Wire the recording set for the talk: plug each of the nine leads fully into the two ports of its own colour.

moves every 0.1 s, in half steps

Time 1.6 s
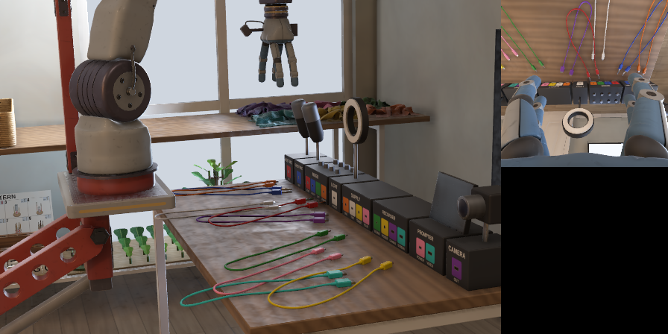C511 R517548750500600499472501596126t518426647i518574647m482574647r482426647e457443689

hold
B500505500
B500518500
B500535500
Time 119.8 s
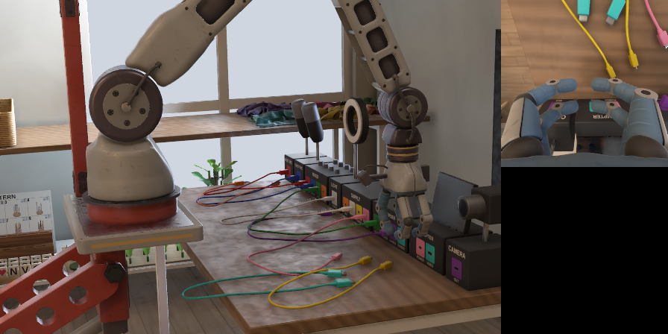C511 R570612620501600500471500596018t519483630i518517631m482517630r482483630e521468613

hold
R485500513
R470500525500498500500t500498500i500502500m500502500r500498500
R456500538500492500500i500503500
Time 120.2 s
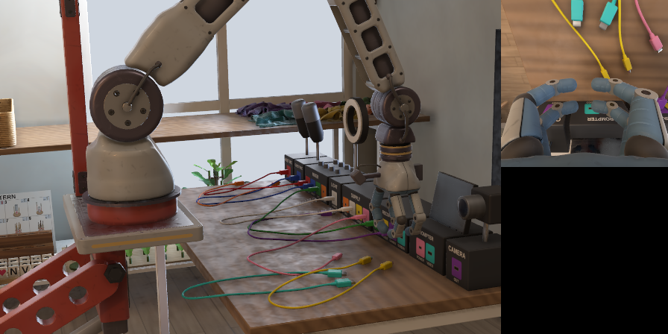C511 R566612623501600500470500595019t519482630i518517631m482518631r482482630e520467615

R450502544500482500500t500498500
R448500545500472500500
R450500542500464500500
R452500540500462502500
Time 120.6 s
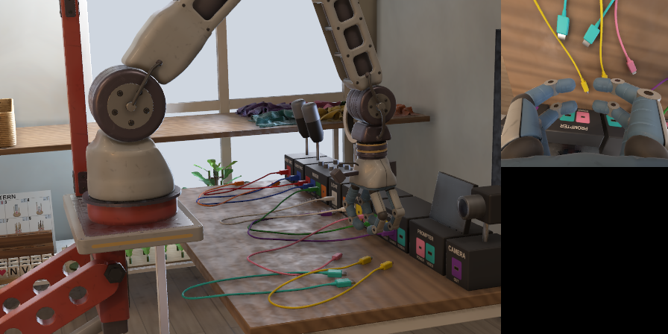C511 R556613632501600500452500587023t519481630i518520631m482519631r482481630e516464621

R452500540500462502500
R452500542500462500500
R452500542500462500500
R452506542500462502500
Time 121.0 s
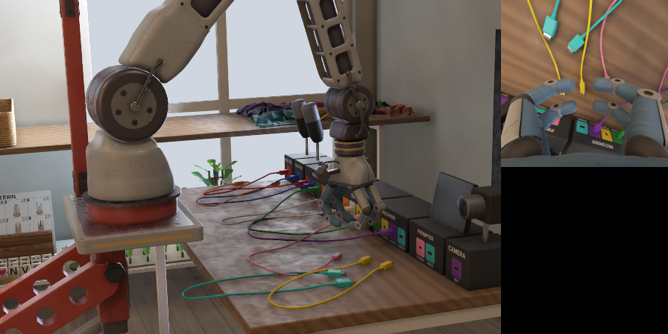C511 R546613640501600500430500572023t519481630i518520631m482519631r482481630e512462627

R456514538500462502500
R463530533500462500500
R469544527500464500500
R480554518500476500500
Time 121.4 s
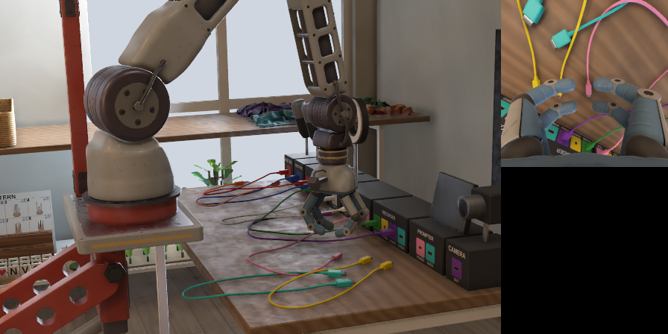C511 R540618646500600500416500554023t519481630i518520631m482519631r482481630e512465634

R489554509
R498544504
R500532502
R500516500
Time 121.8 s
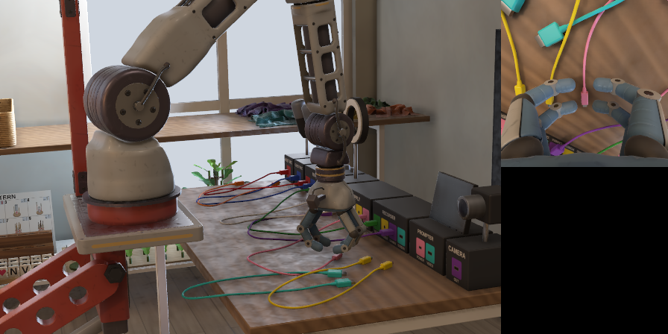C511 R538627647500600500414500550023t519481630i518520631m482519631r482481630e517472638

hold
hold
hold
R500512500
R500524500t500503500i500498500m500498500r500501500
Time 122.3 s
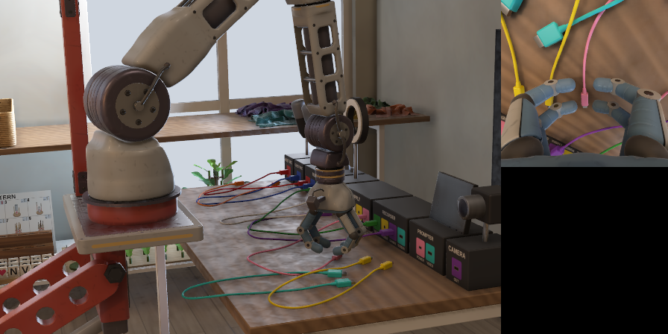C511 R538628647500600500414500550023t519481630i518520631m482519631r482481630e518473638

R500530500t500506500i500495500m500495500r500505500
R500526500
R500520500t500504500i500495500m500495500
R500512500t500502500i500495500m500495500r500505500
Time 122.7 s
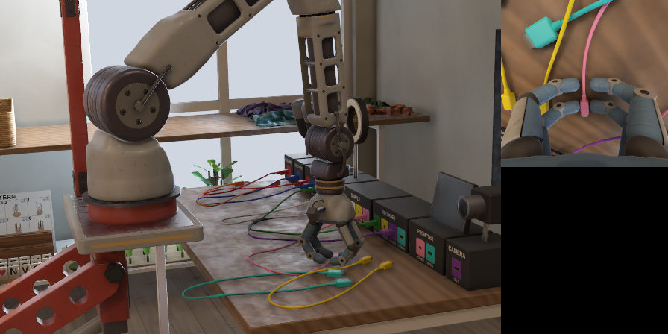C511 R538634647500600500414500550013t519487630i518515631m482515631r482485630e521477640

R500506500t500502500i500495500m500495500r500505500
Rt500503500m500499500r500500501
Rt500502498i500495497m500494497r500506497
Rt500510493i500484489m500481488r500518488
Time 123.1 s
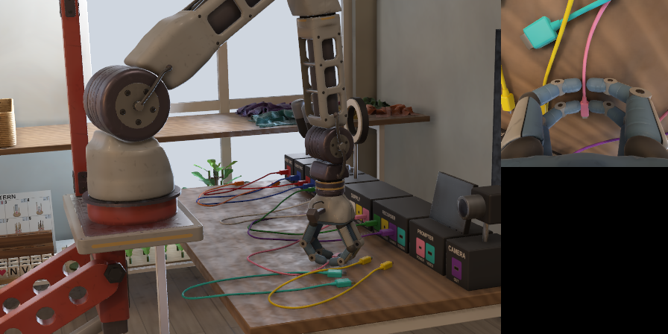C511 R538634647500600500414500550005t519489630i518510630m482513630r482487630e521478640

Rt500515488i500475480m500473479r500527479
R502492498t500514491i500479485m500473481r500527481
R504472498t500518487i500474478m500468473r500533473
R513460495500508500500i500475479
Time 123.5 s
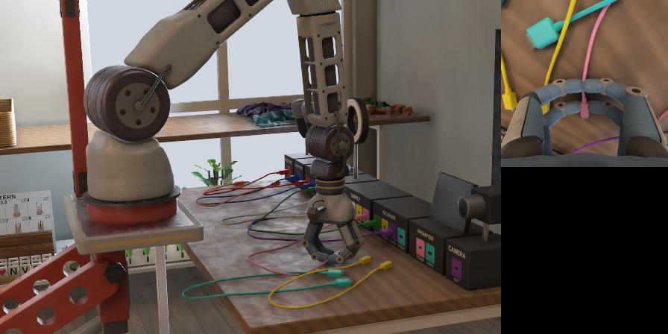C511 R538632647500600500414500550000t519493628i518505627m482511630r482487630e520476639

R523462490500520502500t500518486i500474478m500467472r500534472
R533474487500532502500
R538482485500538500500t499518487
R539490486500540500500
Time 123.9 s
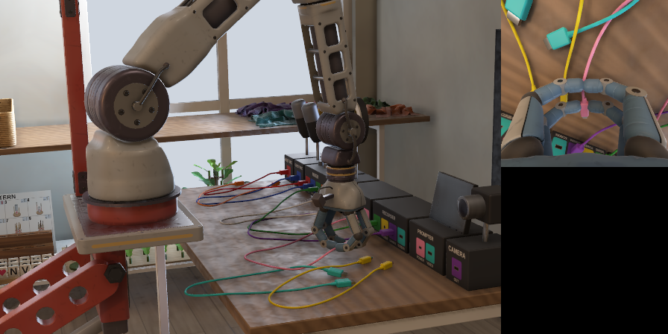C511 R543626645500600500422500563000t519493627i518506627m482511630r482487630e519472634

R540496484500540500500
R540500484500540500500t500518485i500472475m500466470r500535470
R541500486500540500500
R543500486500540500500
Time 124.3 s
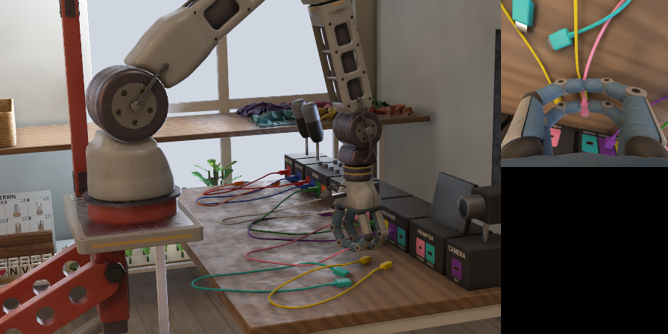C511 R552626642500600500446500584000t519494628i518506628m482511631r482488631e522473631

R543500486500540500500
R543502486500536500500
R546504484500528500500
R542506484500518498500
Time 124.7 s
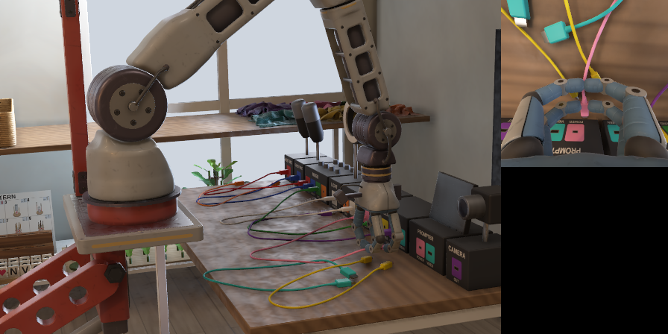C511 R561626639499600500468500595000t519494628i518506628m482512631r482488631e525476628

R533510489500510498500
R523510494
R516508499
R514500503
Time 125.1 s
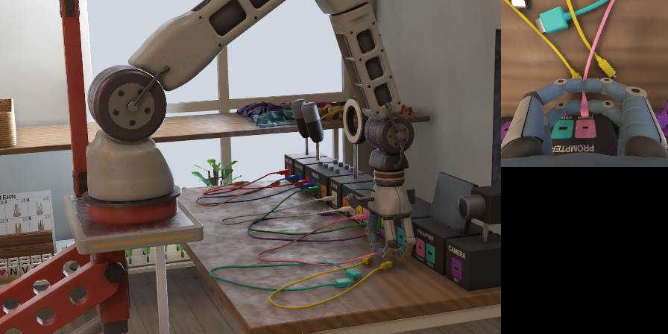C511 R566628637500600500473500596000t519493628i518506628m482512631r482488631e528479626

R512500505
R508500503
R506500501
hold
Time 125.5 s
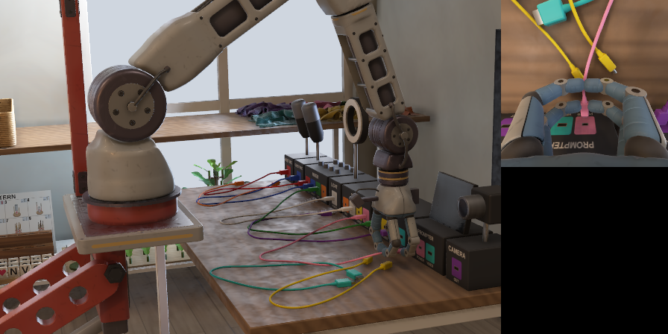C511 R568628638500600500472500596000t519493628i518506628m482512631r482488631e528479626

hold
hold
hold
R500500502
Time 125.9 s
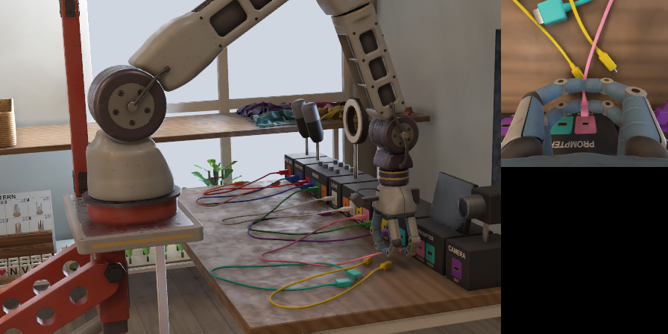C511 R568628638500600500472500596000t519493628i518506628m482512631r482488631e528479626

hold
R498500502
hold
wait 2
R502500500
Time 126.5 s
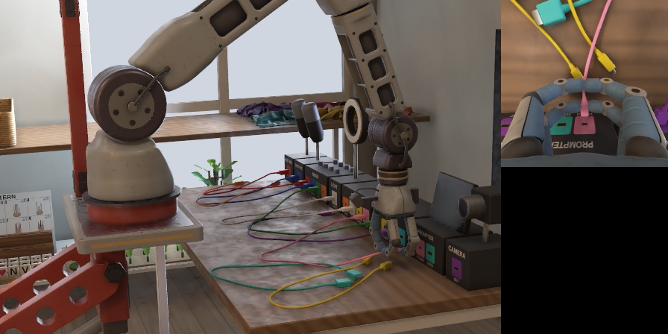C511 R568628638500600500472500596000t519493629i518506628m482512631r482488631e528479627

R506500501500500498500
R508498501501498494500
R508498501
R508498503502500496500
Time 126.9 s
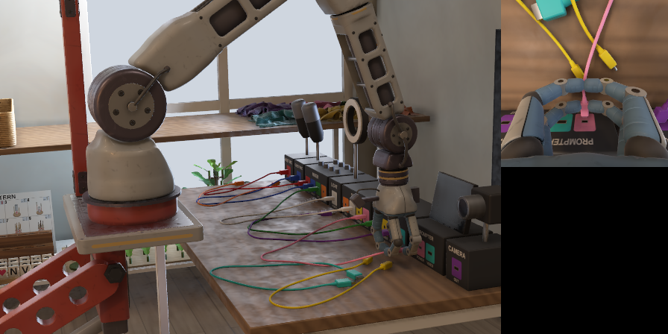C511 R569627638503600500472500596000t519493629i518506628m482512631r482488631e528479627

R512500503
R512500503
R512500503
R510500503
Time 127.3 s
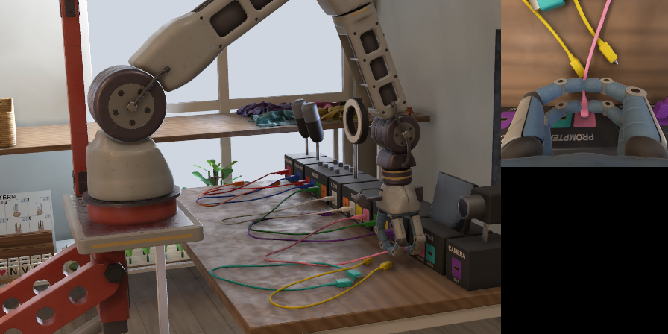C511 R571627639503600501472500596000t519493629i518506628m482511631r482488631e528479626

R514500503
R516500505
R518500506
R518500506
